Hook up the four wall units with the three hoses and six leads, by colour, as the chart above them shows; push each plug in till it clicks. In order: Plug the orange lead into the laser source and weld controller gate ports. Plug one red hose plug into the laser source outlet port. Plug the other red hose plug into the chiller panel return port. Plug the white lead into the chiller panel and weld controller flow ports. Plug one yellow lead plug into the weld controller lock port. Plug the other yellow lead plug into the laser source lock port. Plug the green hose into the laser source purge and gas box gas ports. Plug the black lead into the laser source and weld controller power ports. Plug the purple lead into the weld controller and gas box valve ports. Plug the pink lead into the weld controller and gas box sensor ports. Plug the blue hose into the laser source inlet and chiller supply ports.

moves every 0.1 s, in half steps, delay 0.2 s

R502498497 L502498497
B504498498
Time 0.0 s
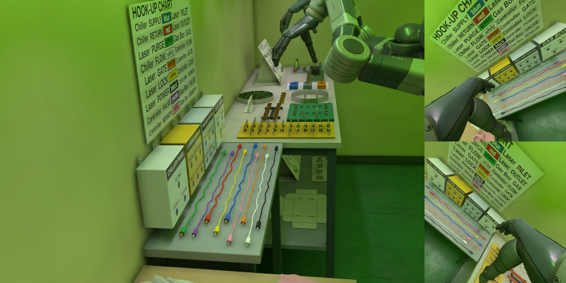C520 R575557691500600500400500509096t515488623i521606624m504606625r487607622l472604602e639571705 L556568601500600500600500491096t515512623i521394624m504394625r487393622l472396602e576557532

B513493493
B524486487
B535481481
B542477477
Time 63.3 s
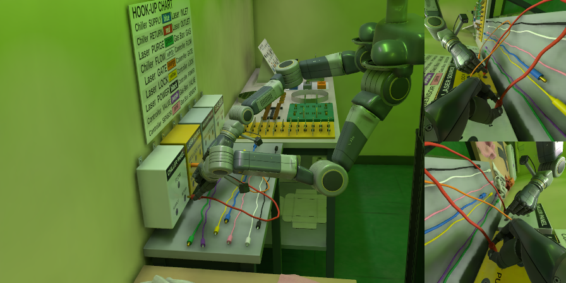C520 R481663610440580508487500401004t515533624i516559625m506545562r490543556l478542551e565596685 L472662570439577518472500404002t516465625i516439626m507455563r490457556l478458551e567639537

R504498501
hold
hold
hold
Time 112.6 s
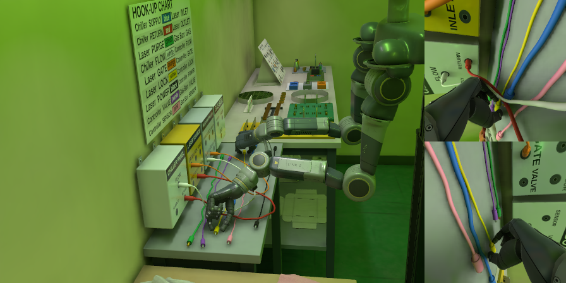C520 R518682705499571571400494504010t514529624i515564625m506544574r490540566l478539559e622654670 L487682553481571432598507480008t514470624i515437626m506456574r490460566l479461559e594654555

Rt501506500 Lt502495500i501505500
R502508501t501507500i500495500 Lt501494500
Rt502506500i501495500 Lt502493500i501506500
Rt503503499i501498499 Lt502492498i501508498
Rt504513496i502489496m500500499r500500499l501500499 Lt503482494i503519493m500500497r500500497l500500498
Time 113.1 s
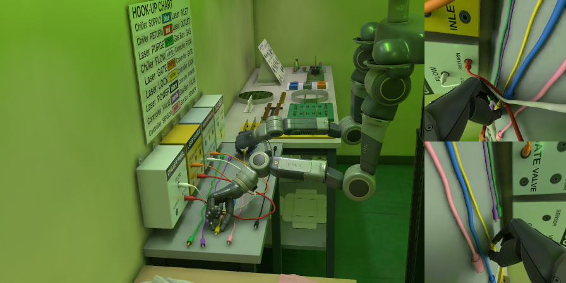C520 R518682705499571571400494504004t512533625i516560626m506544574r490540566l478539559e622654670 L487682553481571432598506480004t513467625i516441626m506456574r490460566l479461559e594654555

Rt504522491i503480491m500500497r500500497l501500497 Lt505472488i505528487
Rt505526489i505475489 Lt505471488i506528487m500500497r500500497l501500497
Ri505476489m500500497r500500497 Li505528487m500500497r500500497
Rt505524490m500500497r500500497l501500498 Lm500500497r500500497l501500498
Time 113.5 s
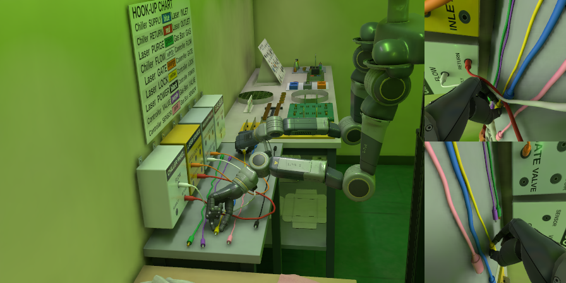C520 R518682706498571571400494504001t513535624i516558625m506544573r490540565l479539558e622654670 L487682553481571432598506480001t513465625i516442626m506456572r490460564l479460558e594654555

Rm500500497l501501498 Lm500500497r500500497l500500498
Rm500500497r500500497l500500498
Rm500500497l500500498 Lm500500497r500499497l500500498
R504498498m500500497r500501497l500500498 L503498500
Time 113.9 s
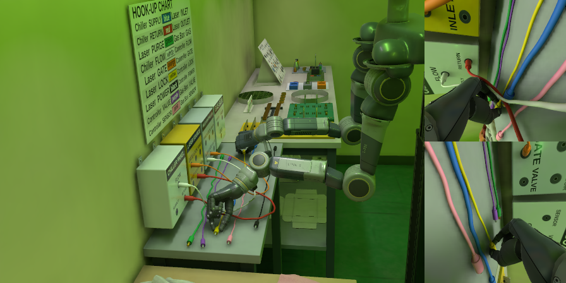C520 R518682706498571571400494504000t513536624i516558625m506544569r490540561l479540555e622654670 L487682553481571432598507480000t513465625i516443626m507456569r490460561l479460555e594654555

R506480492 L506480499500504497500m500500497r500499498l500499498
R511458486498498499500t505523491m500500497r500501498l500501498 L511460499501510498500
R522442479495494496500t503515495i503483494r500501498 L524446496502516497500t505474490i504525489m500500497r499499498
R538436474491490495500t503510497i502488496m500501497 L541440489505522494500m500499498l500499499
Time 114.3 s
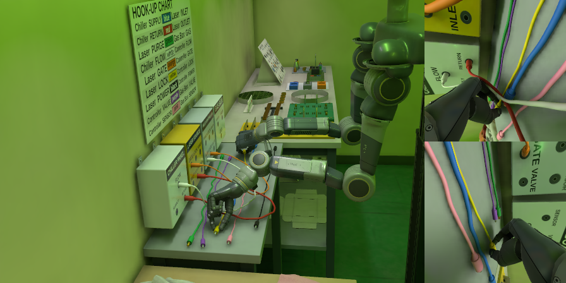C520 R518680705499571570400494504000t513536624i516558625m506544566r490541558l479540553e622654670 L487680553481571432598506479000t513465625i517443626m507456566r490459558l479460553e595654555

R558438471488482496500t503512496i502487495r499501499l500501499 L561446484510528490500t504479493i503520492
R573444468486476495500t503515495i503484494r499502499 L576452480511530489500t504477492i504522491r500498499l500499499
R577448466485474493500t503518494i503482493 L580454481511532489500t505474490i505525489
R579452467486474492500t503521492i504480492 L580458481511534489500t505472488i505527487
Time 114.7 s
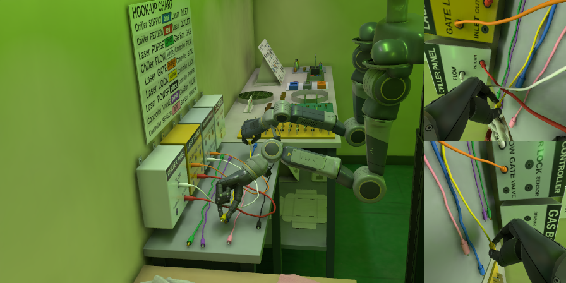C520 R526668699495575566400497495002t514535624i516558625m506545563r490542556l478541551e627655666 L495669552474575440593503463001t513465625i516443626m507455563r490458556l478459551e603655554

R579460470488472493500t503524491i504478490 L579462483509534489500t505472488i505528487
R579464470488470493500t504525490i503476489 L581466484509534489500
R582468472489470494500 L582470485509534489500
R582472472491468493500t508524491 L581474487507534491500
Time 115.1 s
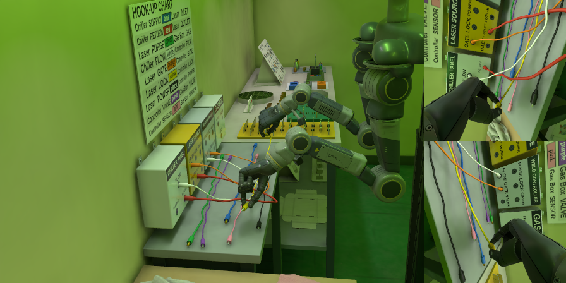C520 R542657692486582555403500475000t512536624i520557625m506545562r490543556l478542551e637655658 L512660549466582454580500441001t513465625i516443626m507455563r490457556l478458551e615655555

R581476474491468493500t508524490 L580476488507536491500
R575478475491468495500 L576476493505536491500
R562476472492466497500 L565476505503536492500
R543472470495466496500 L549472515505536494500
